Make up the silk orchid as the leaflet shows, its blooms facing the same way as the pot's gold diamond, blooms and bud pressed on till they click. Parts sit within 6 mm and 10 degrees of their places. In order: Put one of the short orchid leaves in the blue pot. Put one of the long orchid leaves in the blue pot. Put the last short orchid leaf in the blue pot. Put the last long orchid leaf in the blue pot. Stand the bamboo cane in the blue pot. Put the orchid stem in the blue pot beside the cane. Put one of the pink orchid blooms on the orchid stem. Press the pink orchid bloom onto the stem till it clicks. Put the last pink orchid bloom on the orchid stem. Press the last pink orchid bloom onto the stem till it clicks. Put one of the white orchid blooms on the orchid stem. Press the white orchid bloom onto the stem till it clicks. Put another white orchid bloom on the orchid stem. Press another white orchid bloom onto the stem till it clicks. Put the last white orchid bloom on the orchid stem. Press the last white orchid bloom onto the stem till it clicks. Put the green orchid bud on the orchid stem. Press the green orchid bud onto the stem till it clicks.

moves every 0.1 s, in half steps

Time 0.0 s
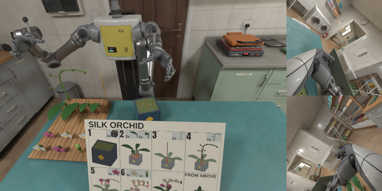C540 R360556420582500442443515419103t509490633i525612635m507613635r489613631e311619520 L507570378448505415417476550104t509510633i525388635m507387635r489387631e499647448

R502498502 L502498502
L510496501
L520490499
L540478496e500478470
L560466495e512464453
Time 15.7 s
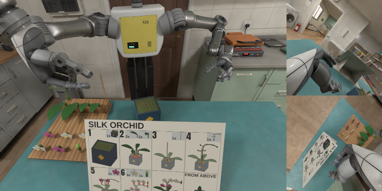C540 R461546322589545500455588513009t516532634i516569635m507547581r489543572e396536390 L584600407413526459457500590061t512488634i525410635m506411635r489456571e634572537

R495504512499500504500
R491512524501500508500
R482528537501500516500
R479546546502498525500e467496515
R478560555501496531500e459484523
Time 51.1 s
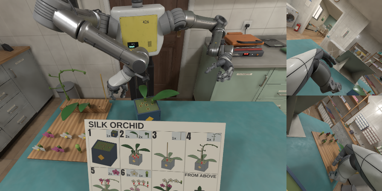C540 R460614388487597523407496463010t515532634i516569636m507547580r489543571e423518388 L584599407413526459457500590061t512488634i525410635m506411635r489456571e634573537

R422522533499538498500
R416522533499536498500
R410522535499536496500e420510519
R406522534499534496500
R401522533499532498500
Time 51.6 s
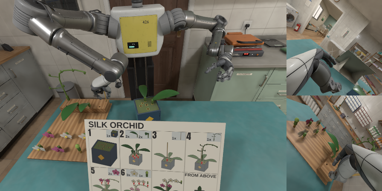C540 R438620396498597523400499494010t515532634i516569636m507547580r489543571e401521392 L584599407413526459457500590061t512488634i525410635m506411635r489456571e634572536

R399524532499530498500e397522539
R406522528499524498500e404522543
R417518522500514500500e425512541
R435514514
R459510509
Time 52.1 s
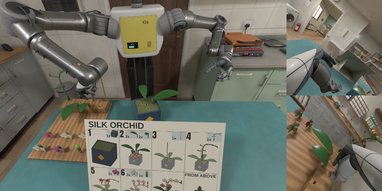C540 R417626402502597523400500509010t515532634i516569636m507547580r489543571e379525402 L584599407413526459457500590061t512488634i525410635m506411635r489456571e634572536

R478506505500500500500
hold
R496500501
hold
hold
R499506496
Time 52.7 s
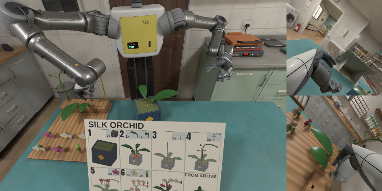C540 R416626402502597523400500509010t515532634i516569636m507547580r489543571e377525404 L584599407413526459457500590061t512488634i525410635m506411635r489456571e634572536

R501512489501500502500
R499520484
R497524484
R498524486
R498516492
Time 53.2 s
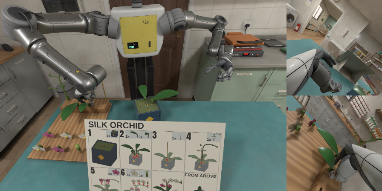C540 R416632397501597524400499509010t515532634i516569636m507547580r489543571e379529401 L584599407413526459457500590061t512488634i525410635m506411635r489456571e634573536

R497508497
hold
hold
hold
Rt501504500i501495500
Rt501506500i501494500
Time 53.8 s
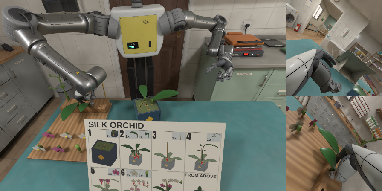C540 R416633397501597524400499509007t516534634i517567636m507547580r489543571e379530401 L584599407413526459457500590061t512488634i525410635m506411635r489456571e634572536

Ri501494500
Rt501505500i500494500
Rt500501500i500494500
Rt500505498i500495498
R499500503t501514495i502487494m500500497r500500498
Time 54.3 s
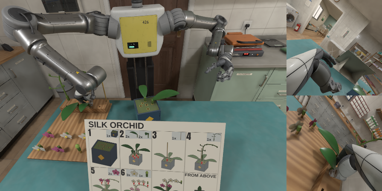C540 R416633397501597524400499509001t516537635i517561636m507547580r489543571e379530401 L584599407413526459457500590061t512488634i525410635m506411635r489456571e634572536

Rt503523491i504481491r500500497
Rt502523491i504479490m500500496r500500497
Rt502522492m500500497r500500497
Rt502522492i502479491m500500497r500500497
Rt502522492m500500497r500500497
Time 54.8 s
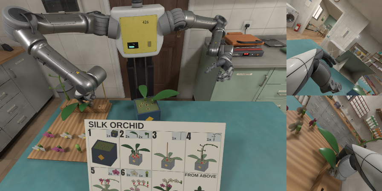C540 R416633397501597524400499509000t517539634i520561635m507547575r489543566e379530401 L584599407413526459457500590061t512488634i525410635m506411635r489456571e634572536

Rt502522491m500500497r500501497
Rt502522492m500500497r500501497
Rt503522492m500500497r500501497
R497492499t503522492m500500497
R497480499t503522492m500500497r500501498
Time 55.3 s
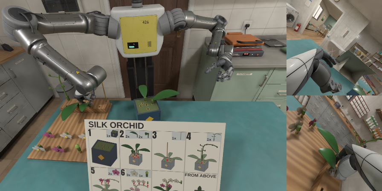C540 R416632397501597524400499509000t517539634i521561635m507547570r489545562e379530401 L584600407413526459457500590061t512488634i525410635m506411635r489456571e634573536

R498464501t503522491m500501498
R499450503
R500448500
R503456497
R515468487500498500500
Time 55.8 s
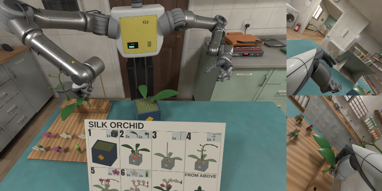C540 R416621397502597524400499509000t517540634i521561636m507548568r489545561e377523404 L584599408413526459457500590061t512488634i525410635m506411635r489456571e634572536

R528476470500496500500e533484483
R551474455500494500500
R574466447498490501500
R591460455498488501500
R600458473498488501500t505520492i501478490m500500499r500501499
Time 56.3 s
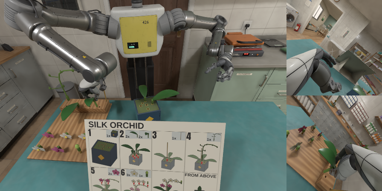C540 R434613385499597523400499501000t517540634i521561636m507548568r489546561e391519397 L584600407413526459457500590061t512488634i525410635m506411635r489456571e634573536

R605460488498488501500
R608466497496488501500e597484469
R609472501497490499500
R611476500497490499500
R612482496499492498500e611488486
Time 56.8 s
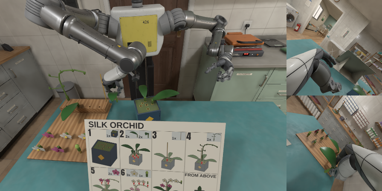C540 R463605383496598521400497491000t517539634i517561635m507548567r489546560e416517389 L584600407413526459457500590061t512488634i525410635m506411635r489456571e634573537

R612484490498492501500e618480494
R610490484498494501500e615494497
R609496480499494498500e606512498
R600502477e595520502
R583510476497496499500e588516508
